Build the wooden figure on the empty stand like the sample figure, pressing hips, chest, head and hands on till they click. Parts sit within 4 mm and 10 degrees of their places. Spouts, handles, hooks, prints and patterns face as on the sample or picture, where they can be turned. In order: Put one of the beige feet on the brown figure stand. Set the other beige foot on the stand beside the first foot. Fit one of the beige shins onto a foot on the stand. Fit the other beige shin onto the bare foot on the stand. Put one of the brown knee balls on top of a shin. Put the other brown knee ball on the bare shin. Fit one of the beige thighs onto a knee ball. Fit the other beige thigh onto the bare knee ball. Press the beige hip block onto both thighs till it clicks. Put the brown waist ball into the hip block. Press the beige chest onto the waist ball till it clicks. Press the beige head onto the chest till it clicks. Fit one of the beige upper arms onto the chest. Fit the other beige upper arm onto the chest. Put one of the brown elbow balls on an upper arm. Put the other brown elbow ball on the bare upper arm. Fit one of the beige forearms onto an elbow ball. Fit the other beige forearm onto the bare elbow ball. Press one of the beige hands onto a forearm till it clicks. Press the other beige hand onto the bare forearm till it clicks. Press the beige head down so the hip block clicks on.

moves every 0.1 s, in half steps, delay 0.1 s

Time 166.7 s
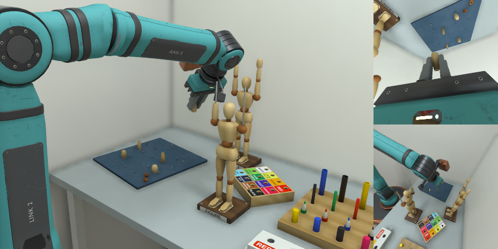C520 R507586526467582547418500443017

R555422420500498500500
R550422418
R547422414
R542422412
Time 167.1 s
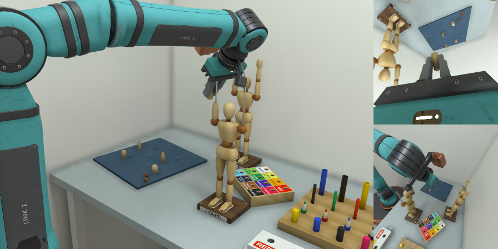C520 R518571511467582548418501442017

R539424409
R536426406
R533428404
R532432402
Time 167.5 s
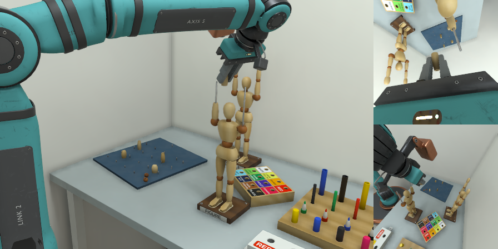C520 R526557493467582548418501442017

R532438402498498501500
R531458409
R525482424
R517510450
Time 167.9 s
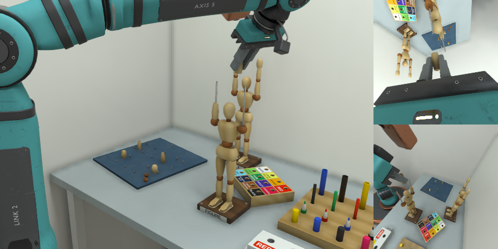C520 R532546475467582547419500442017

R508530474
R503532490
R499522496
R497510499
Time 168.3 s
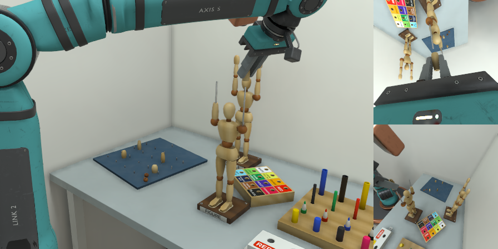C520 R535550468466582547419500442017

R496506499
hold
hold
R498496501
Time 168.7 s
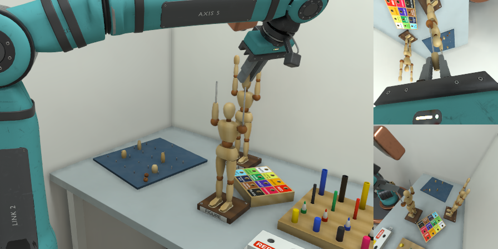C520 R535552468466582547419500442017

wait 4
R496498499
R494498500
hold
hold
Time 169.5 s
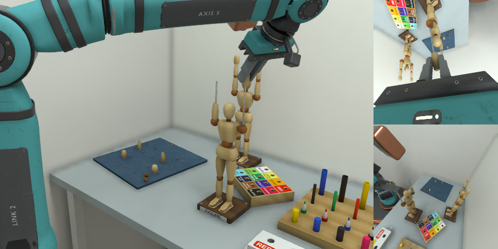C520 R535552468466582547419500442017

hold
R499504503
R499508504
R499514503
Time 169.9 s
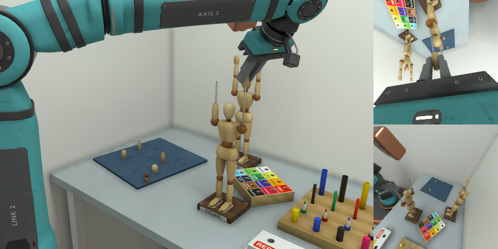C520 R535552469466582547419500442017

R498520501
R497536499
R498556501
R498572501
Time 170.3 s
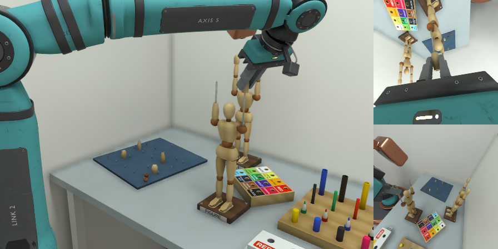C520 R535558469466582547419500442017

R498582501
R497576499
R497564499
R497544499
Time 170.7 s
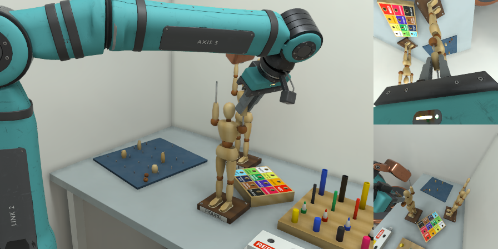C520 R535574469466582547419500442017

R497528499
hold
hold
hold
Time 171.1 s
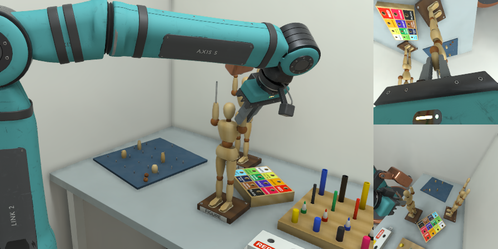C520 R535578469466582547419500442017

R496498501500500500510
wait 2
R497498499
R499496496
R503484490
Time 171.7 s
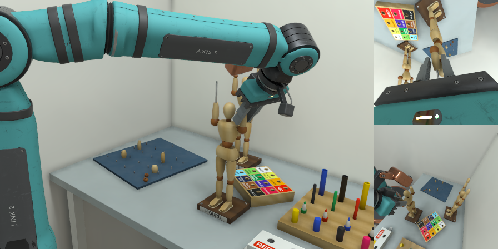C520 R535578469466582547419500442027

R509470484
R518448471
R523432461499500498500
R513432458
